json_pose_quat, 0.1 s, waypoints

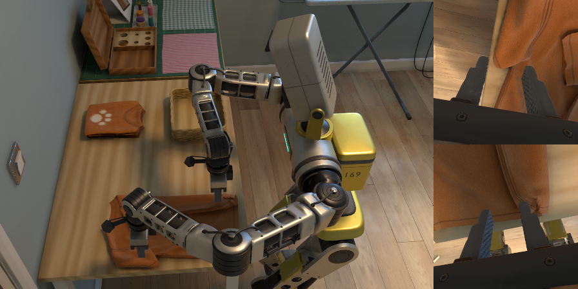R 312 11 110, 0 0 -100, -1 -100 0, 33. L 541 183 105, 5 -1 -100, -1 -100 1, 42. Base. Camera 381 918 1271, -5 -69 -72, -100 7 0
{"right": {"position": [0.312, 0.011, 0.110], "rotation": [0.001, -1.000, 0.004, 0.000], "gripper": 0.033}, "left": {"position": [0.541, 0.183, 0.105], "rotation": [0.007, 1.000, -0.005, 0.027], "gripper": 0.042}, "base": [0.000, 0.000, 0.000]}

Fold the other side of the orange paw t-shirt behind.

{"right": {"position": [0.304, 0.041, 0.100], "rotation": [0.003, -1.000, 0.004, -0.002]}, "left": {"position": [0.556, 0.182, 0.100], "rotation": [0.007, 1.000, -0.004, 0.030]}}
